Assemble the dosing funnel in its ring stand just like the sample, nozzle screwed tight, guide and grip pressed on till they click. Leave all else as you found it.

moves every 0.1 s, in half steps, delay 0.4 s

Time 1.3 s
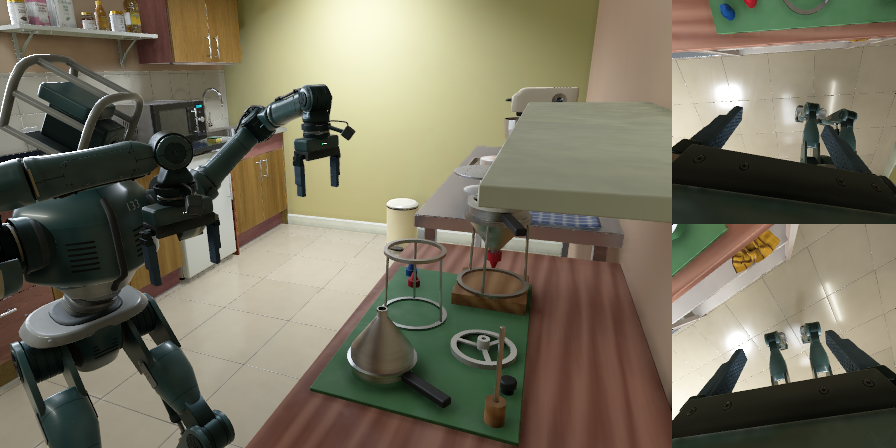C518 R432580439501600500435500424110e366536403 L489567523500600500435500424110e446531582

hold
R500496500 L500496500
R500486500e500486500 L500486500e500486500
R500474500e500472500 L500474500e500472500
R500460500e500460500 L500460500e500460500
R500452500e501456502 L500452500e499456498
R500446500e501454502 L500448500e499452496
R500454500e501456502 L500454500e499456498
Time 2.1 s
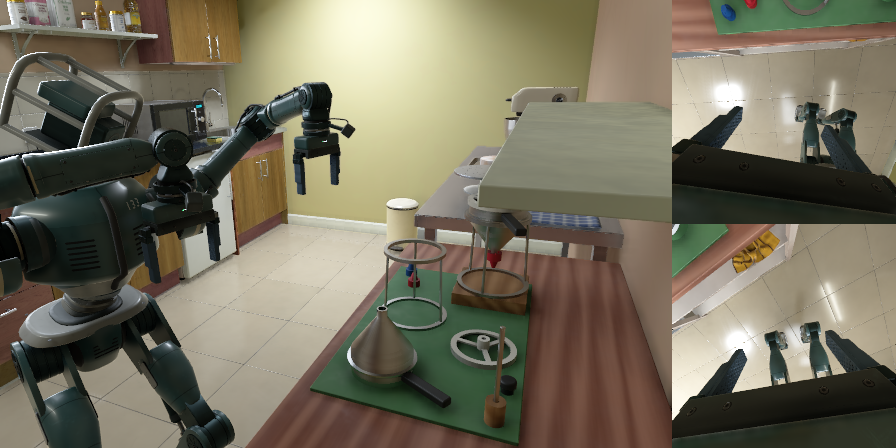C518 R432578439500600500435500424110e366535403 L489565523500600500435500424110e446530582

R500458500e500458500 L500458500e500458500
R500460500e500458500 L500458500e500458500
R500458500e500458500 L500458500e500458500
R500458500e500458500 L500458500e500458500
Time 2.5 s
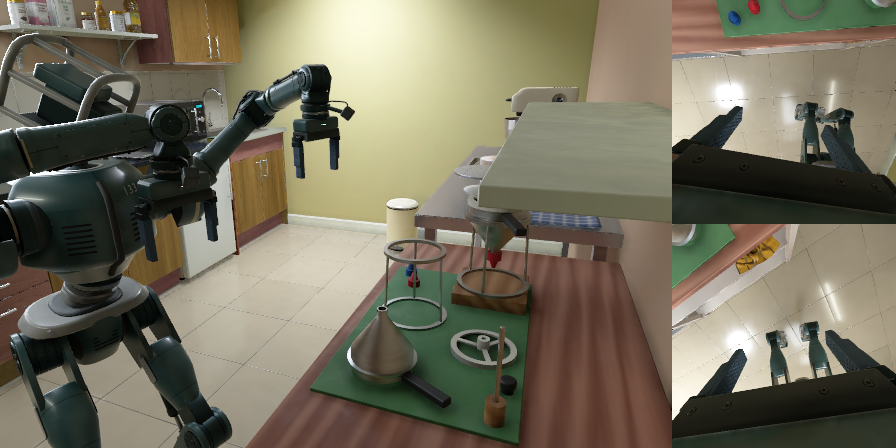C518 R432568439501600500435500424110e366526403 L489554523500600500435500424110e446521582

R500458500e500458500 L500458500e500458500
R500460500e500460500 L500460500e501460502
R500460500e500460500 L500460500e500460500
R500460500e500460500 L500460500e500460500
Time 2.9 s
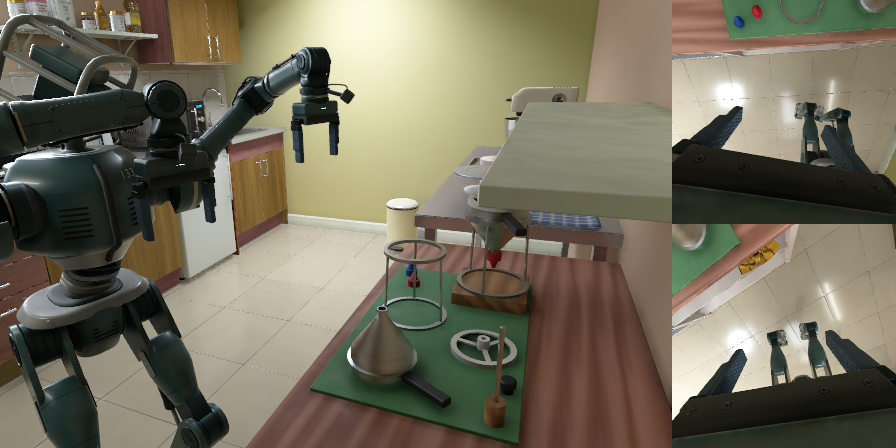C518 R432559439501600500435500424110e366517403 L489546523500600500435500424110e446512582

R500462500e500460500 L500462500e500460500
R500462500e499460498 L500462500e501460502
R500470500e501462496 L500468500e503462503
R500480500e501472496 L500480500e503474503
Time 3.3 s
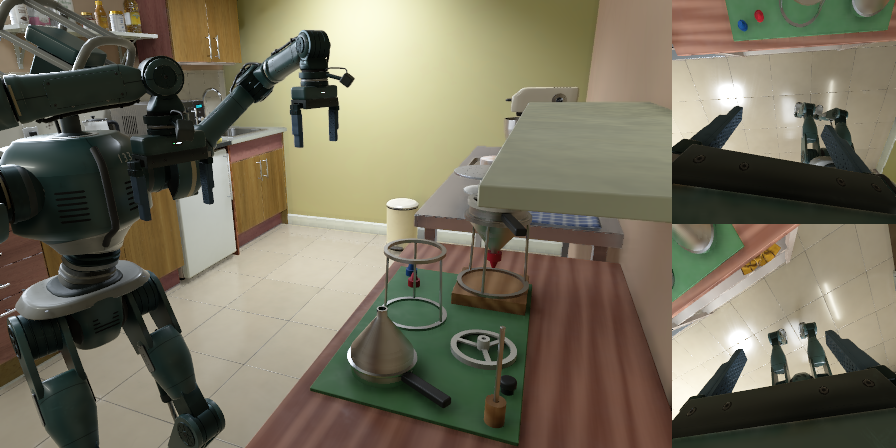C518 R432550439501600500435500424110e366509403 L489537523500600500435500424110e446503582

hold
hold
hold
hold
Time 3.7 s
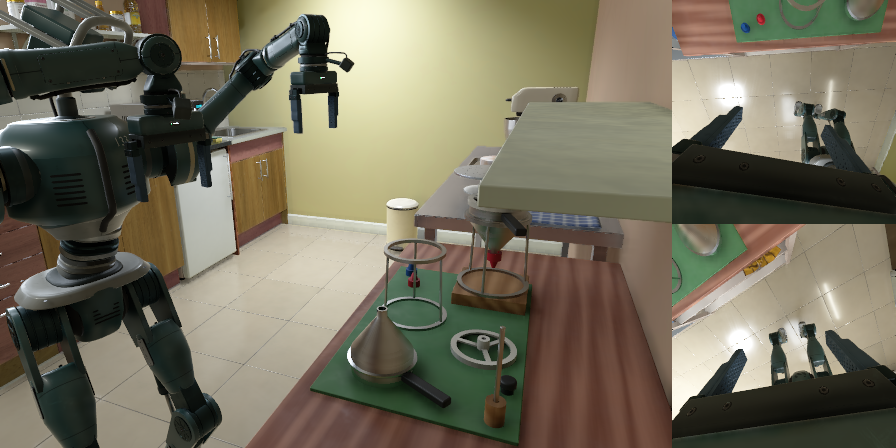C518 R432543439501600499435500424110e366500403 L489529523500600500435500424110e446494582

hold
B502501501
B508503505
B518507511
B530512517
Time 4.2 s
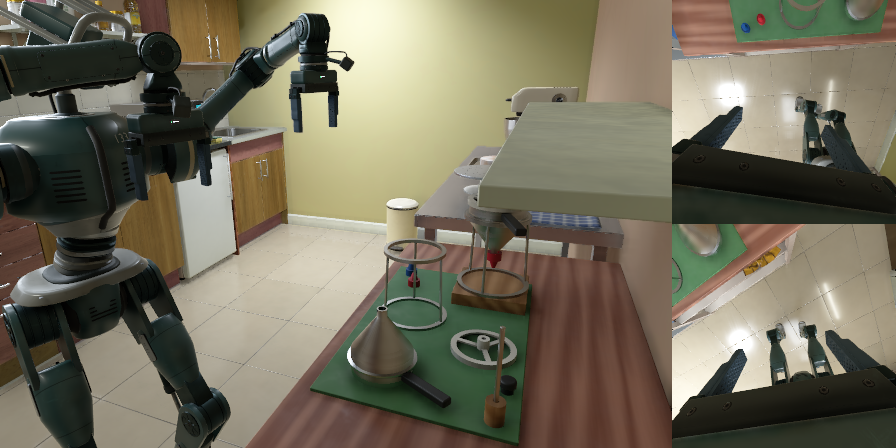C518 R432543439500600500435500424110e366499403 L489529523500600500435500424110e447493582

B540517523
B549521528
B555524532
B560525534
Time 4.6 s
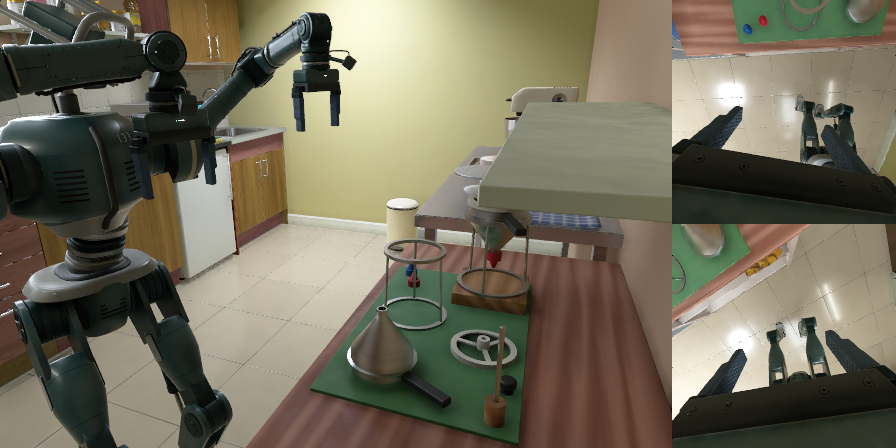C518 R436542439501600499436500423110e371499402 L492529524500600500436500423110e449493582

B562526536
B562527536
B560526535
B556524532
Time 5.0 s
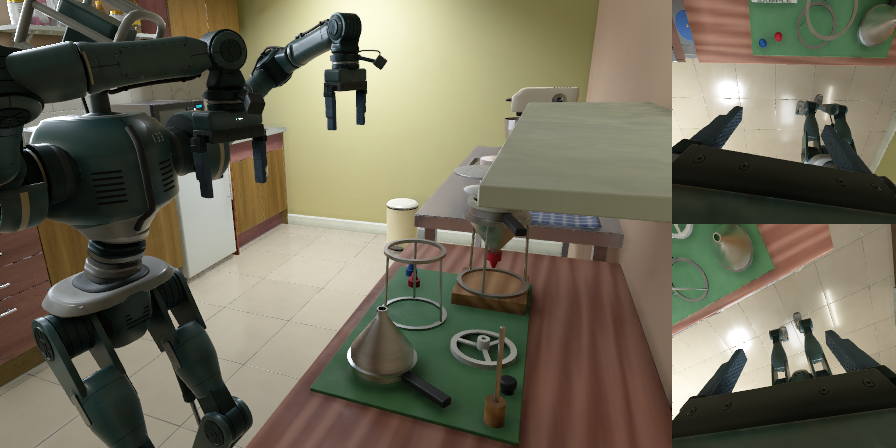C518 R461543439501600500442500419110e399499397 L510529529500600500442500418110e463493583

B549521529
B542518525
B533514520
B524510514
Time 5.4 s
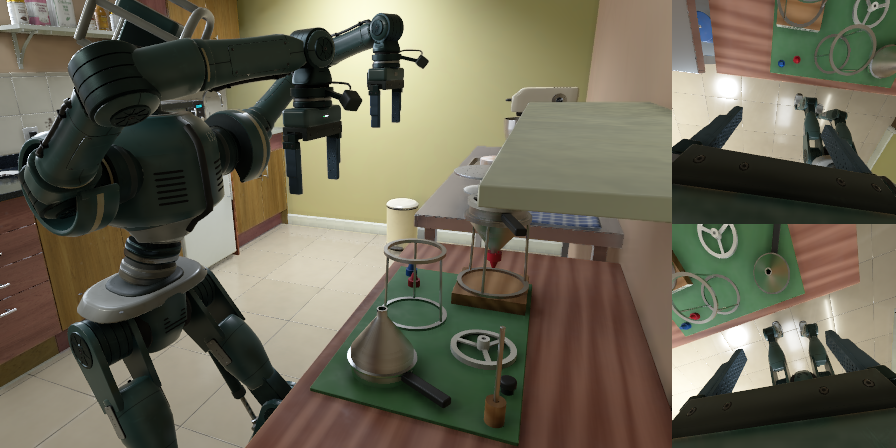C518 R495543443501600500451500413110e438499395 L535529537500600500451500413110e481493586

B512505507
hold
hold
hold
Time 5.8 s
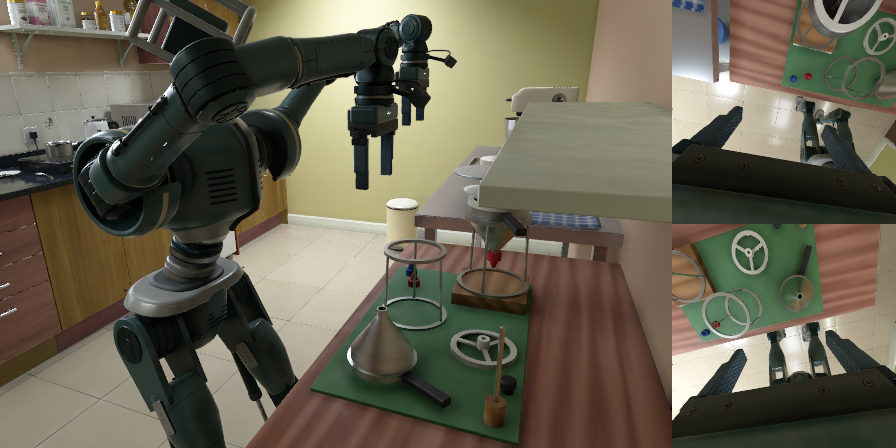C518 R519543448500600500457500410110e465499395 L551529545500600500458500409110e494493590

hold
hold
hold
hold
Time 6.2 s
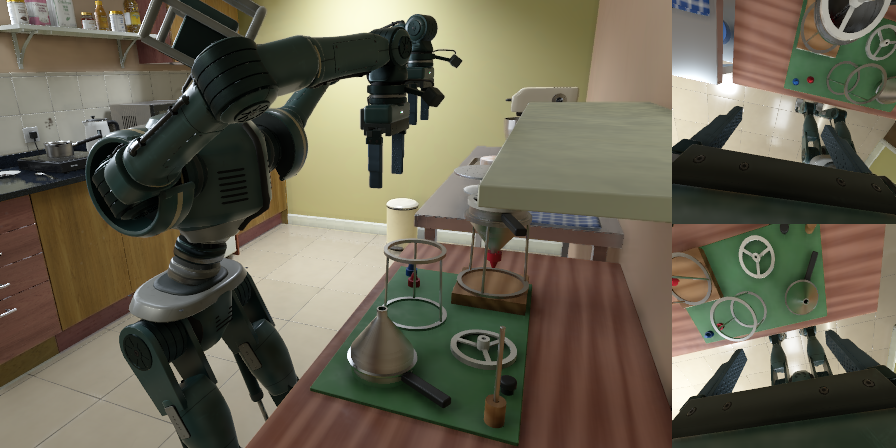C518 R522543449501600500459500409110e469499396 L553529546500600500459500409110e496493591

hold
L500502506500498500500
L500502515500494500500
L498504523498492499500
L498508530498488499500e485512519
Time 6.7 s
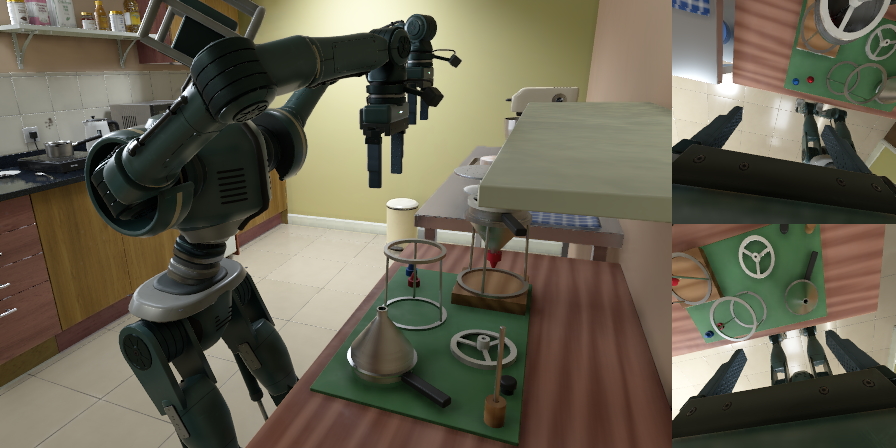C518 R522543449501600500458500409110e469499396 L553529546500600500459500409110e496493591

L496512537498486499500e481514522
L496514543498482499500e480520524
L495520547496482499500e480528531
L495526549496480499500e480532531
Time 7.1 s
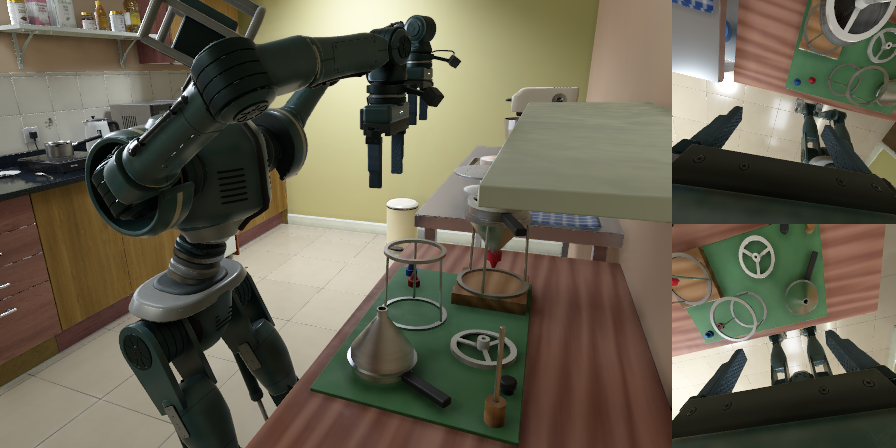C518 R522543449501600500458500409110e469499396 L553530549501600499462500407110e495495592

L493530550494478502500e480538533
L492538546494478502500e482546532
L493544540494480502500e486550531
L494550531493482504500e491556527
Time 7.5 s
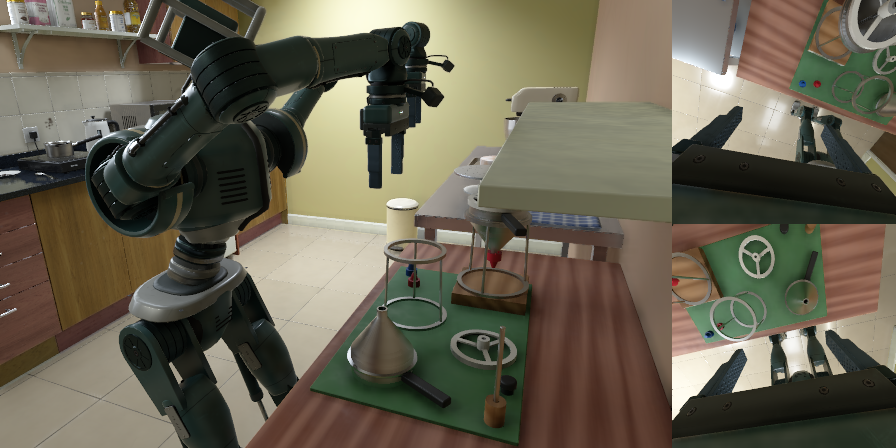C518 R522543449501600500458500409110e469499396 L552533557502600497473497404110e491499598

L496554522491484505500e496558524
L499556513493486504500e500562521
L502556499493488504500e508560514
L503560489493490506500e517558508
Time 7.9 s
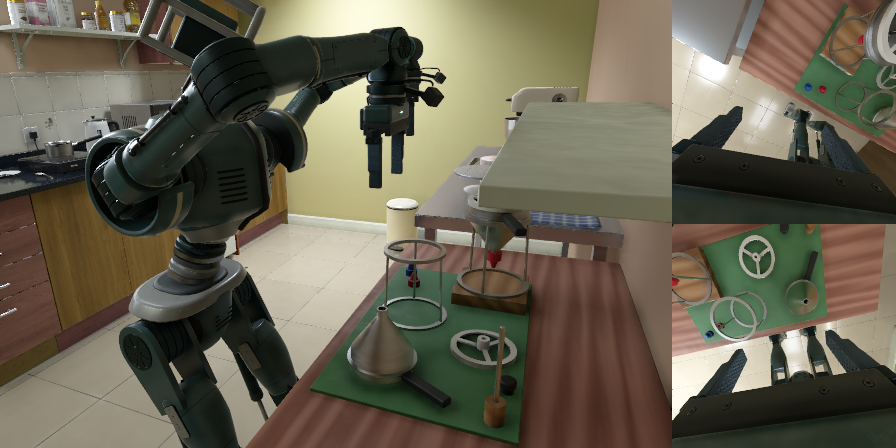C518 R522543449501600500458500409110e469499396 L551541567502600493488493401110e487509605

L506560477496492507500e522560504
L508558469498494507500e530554498
L509554460498496507500e534550495
L510548456499498504500e537540490
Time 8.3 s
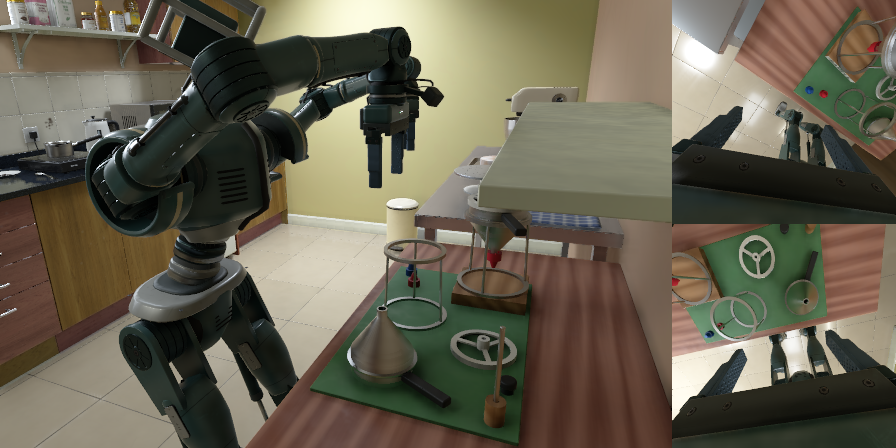C518 R522543449501600500458500409110e469499396 L551552569500599486499486401110e487521609

L510542449501502504500
L510534447503504503500
L510528449506504500500e543522477
Re499496498 L510522449508504498500e539508476
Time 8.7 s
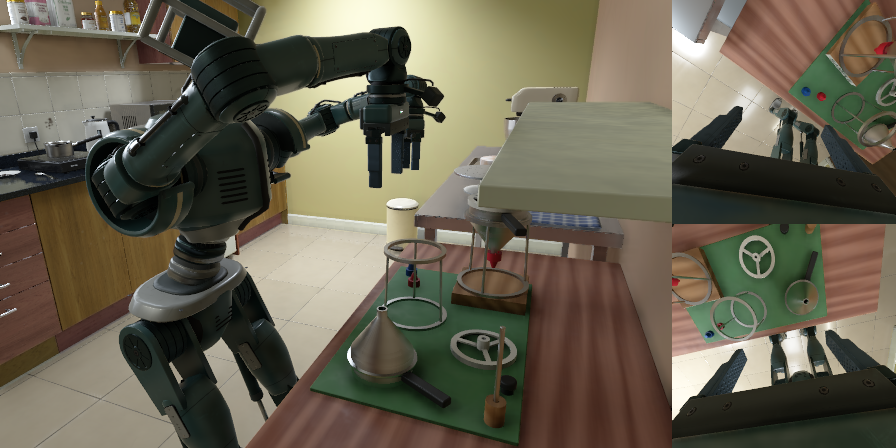C518 R522543449501600500458500409110e469499396 L552564563496599484505484401110e493533609

Re498498499 L509516452508504498500e535500478
L510508454507504496500e537498477
Re498498501 L509506460509504495500e533494476
L506506469509504495500e526492480
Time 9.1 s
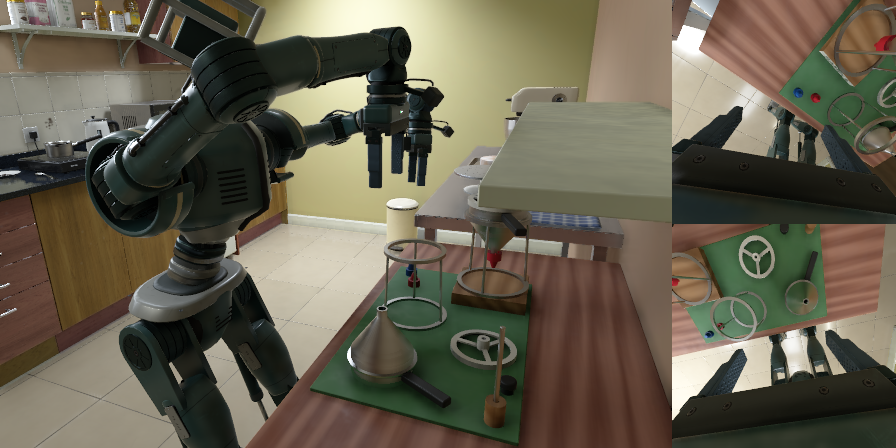C518 R522543449501600500459500409110e469499396 L554572552494599486503486401110e501539605

Re498498501 L505502474509504495500e522490483
Re502506499 L504500478507502496500e518490484
L505498482507502496500e513492488
L505498488505502496500e510492491
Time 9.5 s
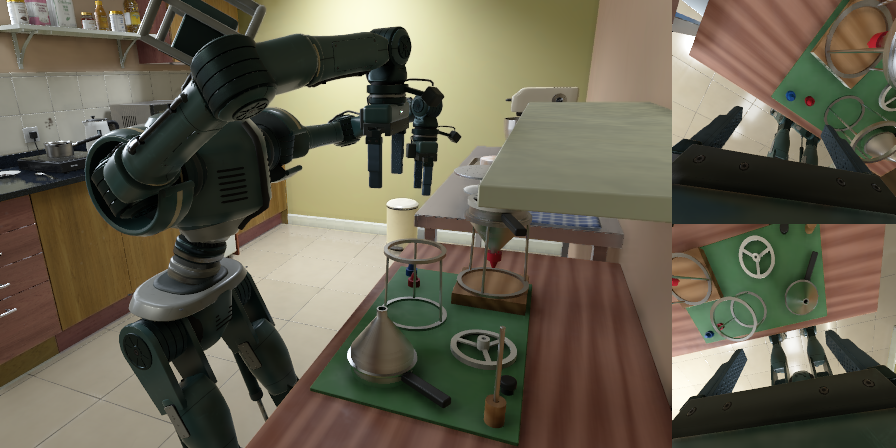C518 R522543449501600500458500409110e469498396 L556574543496600492500492400110e509539600

L504500493
hold
L500500500500500500500
hold
